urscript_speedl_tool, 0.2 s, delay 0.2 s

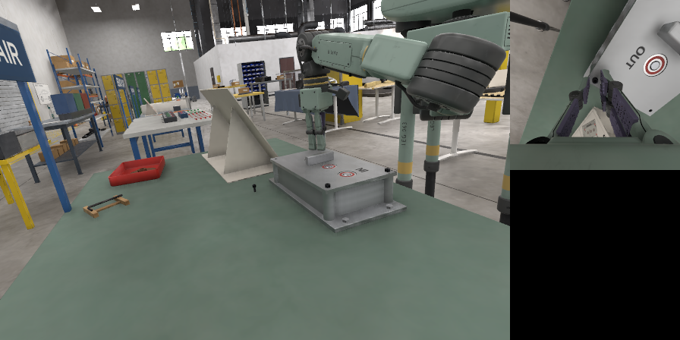R 155 187 764, 0 100 0, -63 0 -77, 18. Base. Camera 1139, -4 30 95, 99 12 0

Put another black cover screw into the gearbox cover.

speedl(in_tool([0.001, 0.014, -0.004, 0.00, 0.00, -2.20]), a=5)
rq_move(217)
set_base([0.000, 0.000, 0.00])
